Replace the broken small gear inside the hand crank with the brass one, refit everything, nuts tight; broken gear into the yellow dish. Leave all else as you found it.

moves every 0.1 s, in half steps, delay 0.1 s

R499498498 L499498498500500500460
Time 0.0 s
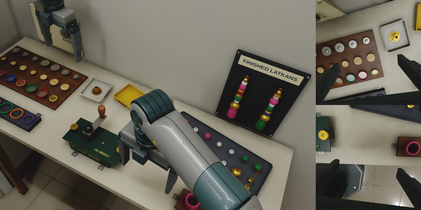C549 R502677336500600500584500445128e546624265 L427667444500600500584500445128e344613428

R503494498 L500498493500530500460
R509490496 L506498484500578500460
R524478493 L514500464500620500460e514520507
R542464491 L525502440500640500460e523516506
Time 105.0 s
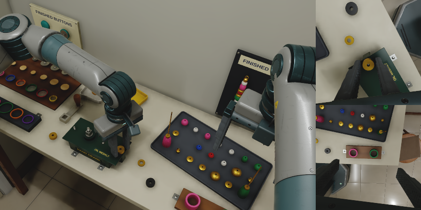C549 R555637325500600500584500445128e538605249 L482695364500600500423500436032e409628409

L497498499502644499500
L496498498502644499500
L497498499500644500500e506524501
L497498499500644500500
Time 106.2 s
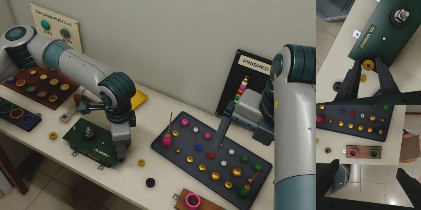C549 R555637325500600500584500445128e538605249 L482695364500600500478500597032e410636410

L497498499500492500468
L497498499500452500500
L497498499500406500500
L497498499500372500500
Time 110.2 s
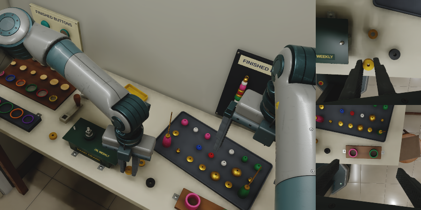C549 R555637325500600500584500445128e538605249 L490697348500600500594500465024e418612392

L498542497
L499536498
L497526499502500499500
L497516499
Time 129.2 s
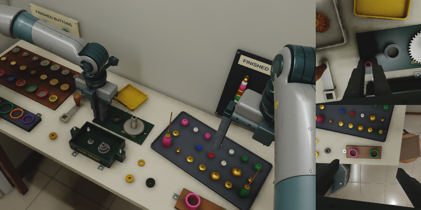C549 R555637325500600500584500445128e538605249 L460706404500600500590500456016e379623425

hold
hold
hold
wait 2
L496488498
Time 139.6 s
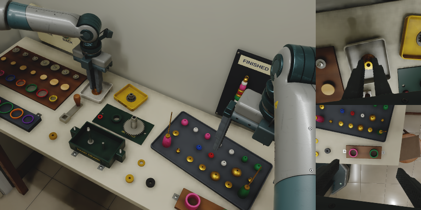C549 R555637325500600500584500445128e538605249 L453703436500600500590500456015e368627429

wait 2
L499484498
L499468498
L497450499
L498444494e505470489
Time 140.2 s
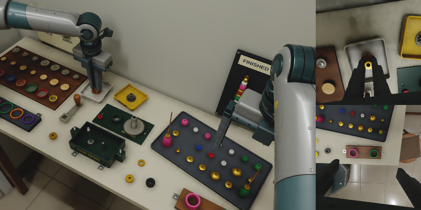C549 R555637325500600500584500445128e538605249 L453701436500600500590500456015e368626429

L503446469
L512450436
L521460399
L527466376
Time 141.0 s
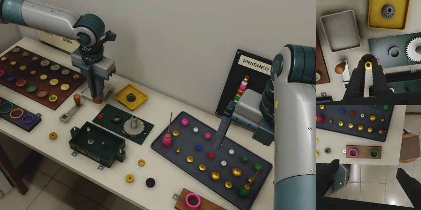C549 R555637325500600500584500445128e538605249 L459687409500600500590501456015e375614423

L529490354
L529494357
L525500379
L519510407e552490467
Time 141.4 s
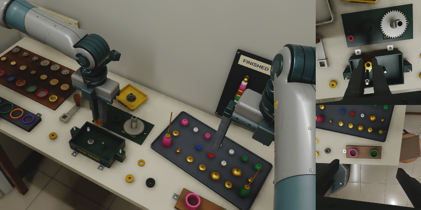C549 R555637325500600500584500445128e538605249 L464685387499600500590501456015e386609416

L509526446
L503536476
L497530495
hold
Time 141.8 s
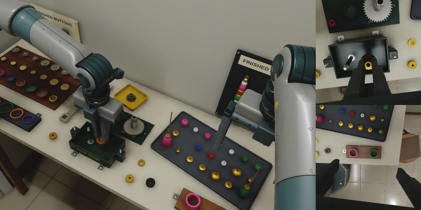C549 R555637325500600500584500445128e538605249 L468689372499600500590501456015e394608412

L497502499
hold
hold
L497504499
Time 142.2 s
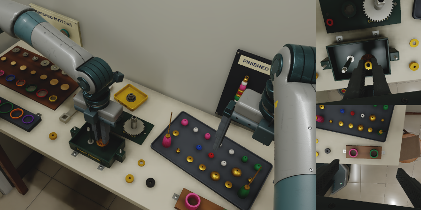C549 R555637325500600500584500445128e538605249 L467691372500600500590500456015e394610412

L498508501
L498512501
L498512501
L497508499
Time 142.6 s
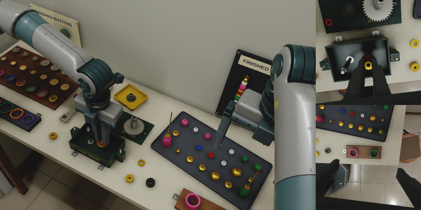C549 R555637325500600500584500445128e538605249 L468693372500600500590500456015e394610412

hold
hold
hold
L497512499
L497524499
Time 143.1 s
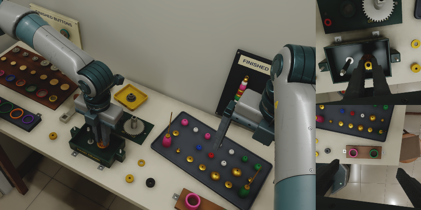C549 R555637325500600500584500445128e538605249 L468694372500600500590500456015e394611413

L497536499
L497536499
L497526499
L497516499
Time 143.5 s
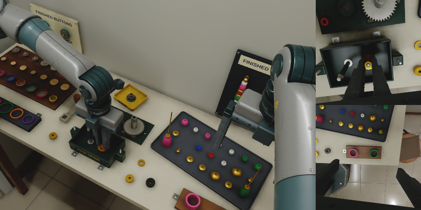C549 R555637325500600500584500445128e538605249 L468699372500600499590500456015e395614413

hold
L497502499502500499519
hold
hold
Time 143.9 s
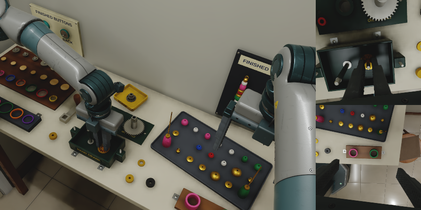C549 R555637325500600500584500445128e538605249 L468701372500600500590500456029e396615414

hold
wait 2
L497484499
L497466499
L497436499
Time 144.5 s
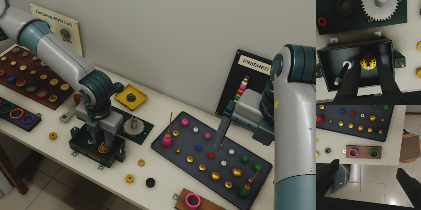C549 R555637325500600500584500445128e538605249 L468701372500600500590500456034e396615414

L496418498e487458487
L497414499e487456485
L495424503e487464487
L490440528e477480501
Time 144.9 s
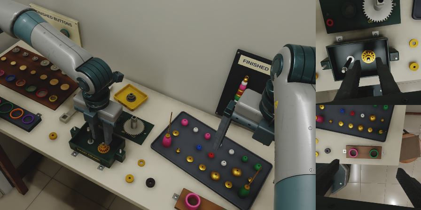C549 R555637325500600500584500445128e538605249 L468691372500600500590500456034e393608412

L484458562e464496517
L475492599e450518536
L470528624e446540549
L466562632e447558553
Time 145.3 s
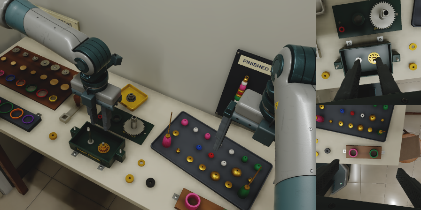C549 R555637325500600500584500445128e538605249 L466681380500600500590500456034e387606414

L470578624e452564550
L476576589e471558536
L485560553e486542522
L493536522
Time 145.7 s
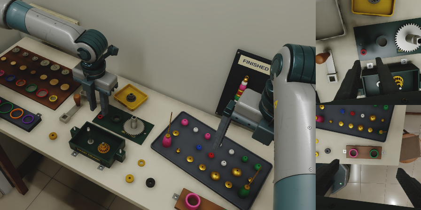C549 R555637325500600500584500445128e538605249 L461693402500600499590500456034e379616422

hold
L497502499
hold
hold
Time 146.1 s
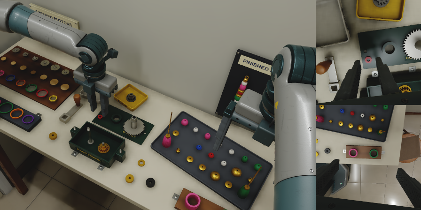C549 R555637325500600500584500445128e538605249 L460698404500600500590500456034e378619424

L497512499
L497526499
L497538499
L497540499
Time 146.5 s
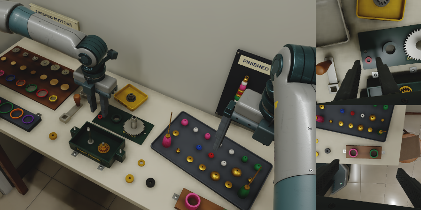C549 R555637325500600500584500445128e538605249 L460700404500600500590500456034e378620424

L497530499
hold
hold
hold
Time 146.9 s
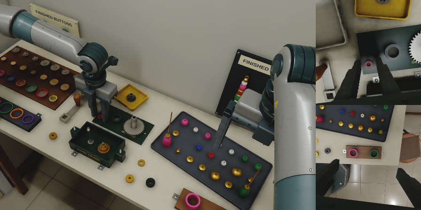C549 R555637325500600500584500445128e538605249 L460705405500600500590500456034e379623425

L497500499499500498466
hold
hold
hold
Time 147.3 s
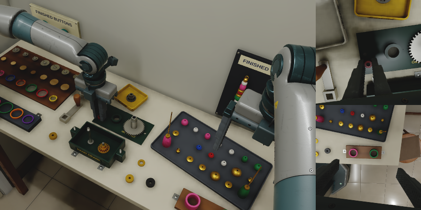C549 R555637325500600500584500445128e538605249 L460706404500600500590500456016e378623425

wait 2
L497486499
L498470497
L502444484
L506428462e515456480
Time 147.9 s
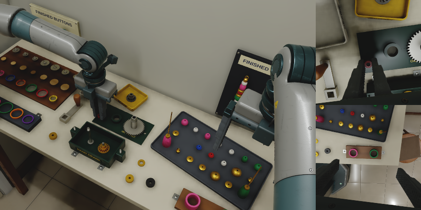C549 R555637325500600500584500445128e538605249 L460703404501600500590499456016e378623425

L514422428e532446469
L520426397e547444459
L525444377e560454452
L528462370e566464451
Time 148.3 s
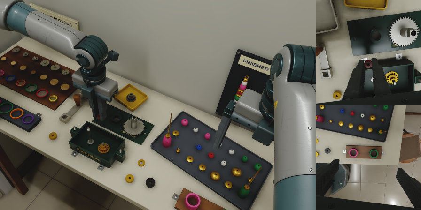C549 R555637325500600500584500445128e538605249 L463691392500600500590500456016e382614420

L522486386498500501500
L517508414
L507528449
L501540477
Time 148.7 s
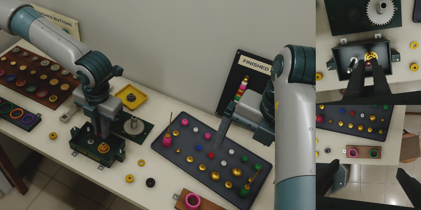C549 R555637324500600500584500445128e538605249 L467689373500600500590500456016e392609413

L498532494
hold
hold
hold
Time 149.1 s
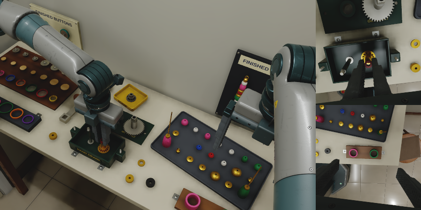C549 R555637325500600500584500445128e538605249 L468694372500600500590500456016e394611413

L497504499
L496512501
L496516501
L497516499
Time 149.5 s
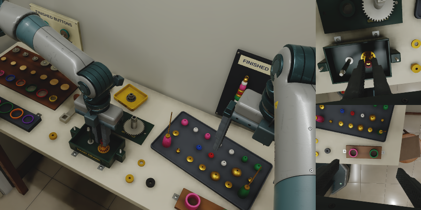C549 R555637325500600500584500445128e538605249 L468695372500600500590500456016e394612413

hold
hold
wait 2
L497504499
L497508499
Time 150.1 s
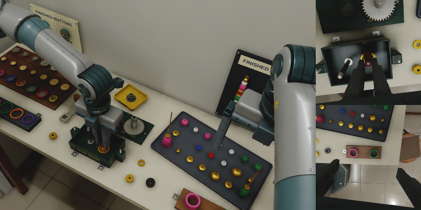C549 R555637325500600500584500445128e538605249 L468697372500600500590500456016e395613413

L497510499
L497508499
hold
L497502499500500500518
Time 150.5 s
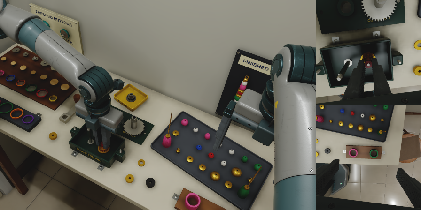C549 R555637325500600500584500445128e538605249 L468698372500600500590500456016e395614413

hold
hold
hold
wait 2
L497488499
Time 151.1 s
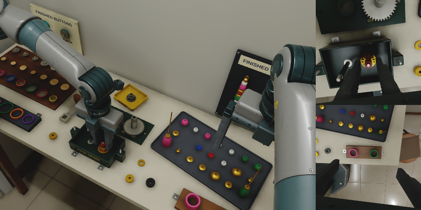C549 R555637325500600500584500445128e538605249 L468699372500600500590500456034e395614413

L497476499
L497462499
L499456503502500499503
L514450517e500480490
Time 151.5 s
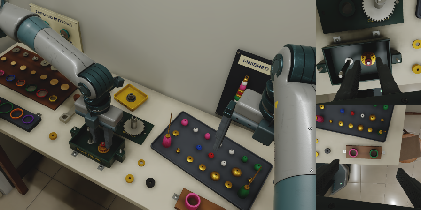C549 R555637325500600500584500445128e538605249 L468696372500600500590500456034e395613413

L535450537e508486487
L559452559e523498484
L576458577e536512483
L587466589e549522479
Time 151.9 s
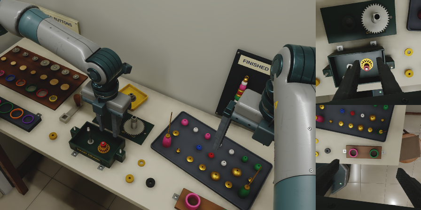C549 R555637325500600500584500445128e538605249 L475687379500600500590500456037e395610411

L588476590e555528475
L568492572502502499500e550530478
L545506549e538526484
L521508524
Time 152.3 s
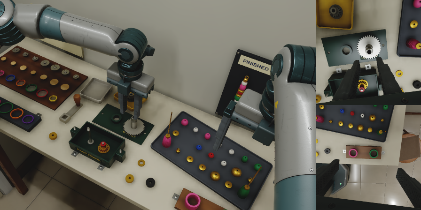C549 R555637325500600500584500445128e538605249 L489683393499600499589500455037e404614407

hold
hold
hold
hold
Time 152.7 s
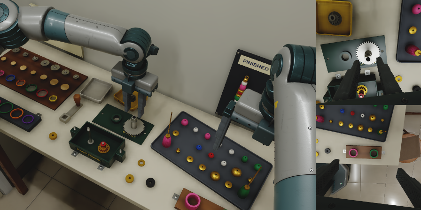C549 R555637325500600500584500445128e538605249 L491684395500600500589500455037e406615407

L498518501
L498536501499498498500
L496552501
L496552501
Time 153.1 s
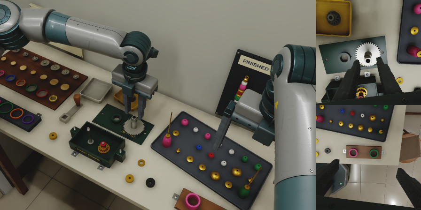C549 R555637325500600500584500445128e538605249 L491688395500600500589500455037e406617407

L497538499500500500500
L499520498
hold
hold
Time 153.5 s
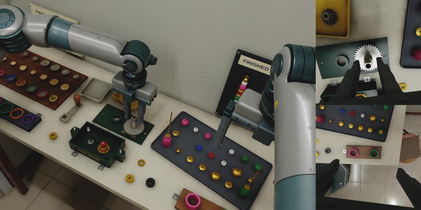C549 R555637325500600500584500445128e538605249 L491695395500600500590500456037e406621409

L497498499500500500463
hold
hold
hold
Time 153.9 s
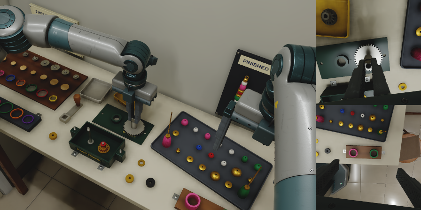C549 R555637325500600500584500445128e538605249 L491695395500600500590500456014e406621409

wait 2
L496488498
L493476497
L479456490e486470497
L460440481500498500500
L435424469
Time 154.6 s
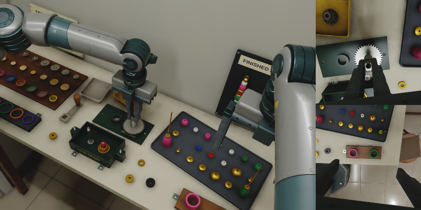C549 R555637325500600500584500445128e538605249 L491693395500600500590500456014e406620409

L417420460500496500500
L406418455
L401422451498496501500
L399426450498496501500e426444509
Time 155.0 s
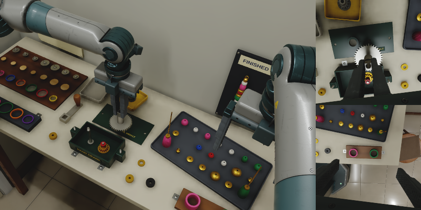C549 R554637325500600500584500445128e538605249 L478679388501600500590499457014e395609411

L400434449498496501500e428446505
L412452456e437458504
L429474463
L457504479
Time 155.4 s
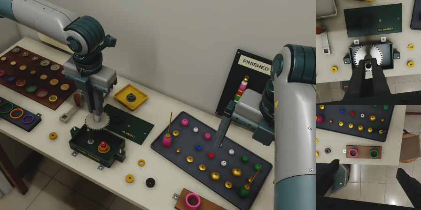C549 R555637325500600500584500445128e538605249 L462668380501600500591499459014e382600412

L479526490
L493526497500498500500
hold
hold
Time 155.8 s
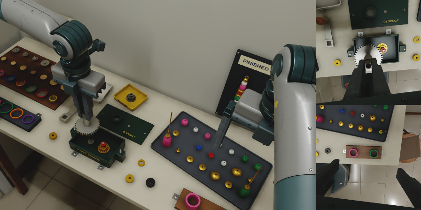C549 R555637325500600500584500445128e538605249 L456671378500600500591500459014e379600414

L496496498500500500500
hold
L497500499
L497512499
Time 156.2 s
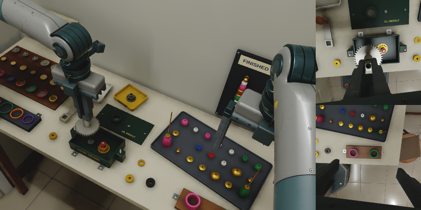C549 R554637325500600500584500445128e538605249 L456672377500600500592500460014e379600414

L497526499500506500500
L497526499500538500500
L497516499500576500500e510536518
L497504499500604500500e511540519
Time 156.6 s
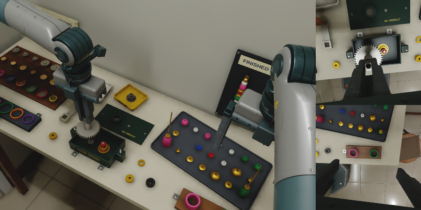C549 R555637325500600500584500445128e538605249 L456675378500600500589500455014e380602415

L496500498500614500500
L496500498500616500500
L496500498500616500500e511544517
L497500499500616500500
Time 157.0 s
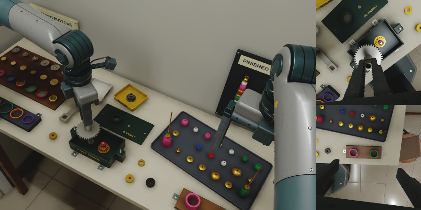C549 R555637325500600500584500445128e538605249 L456677377500600500544500410014e382609418

L497500499500610500500
L497498499500578500500
hold
L497496499500512500500
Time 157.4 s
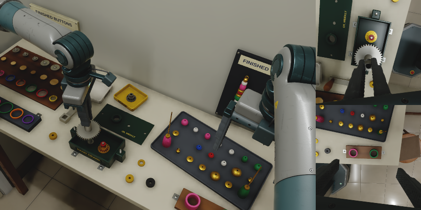C549 R555637325500600500584500445128e538605249 L456677378500600500486500401014e383616421

hold
hold
L497514499e501506502
L496534498e503518505
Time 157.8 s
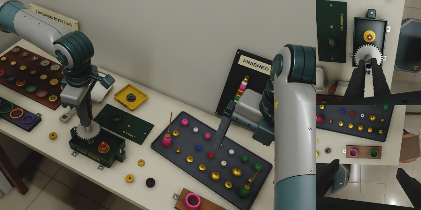C549 R555637325500600500584500445128e538605249 L456677378500600500476500403014e384617421

L496550498e504530509
L497552499500494500500e504530509
L497536499500462500500e502512503
L497520499500424500500e499494498
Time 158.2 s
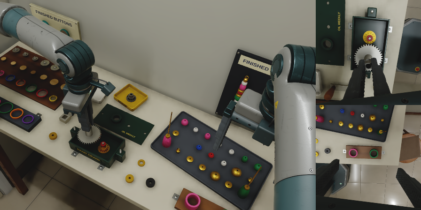C549 R555637325500600500584500445128e538605249 L456685377500600500477500403014e384620422

L497504499500396500500e496476493
L497500499500386500500
L497498499500384500500
L497498499500384500500
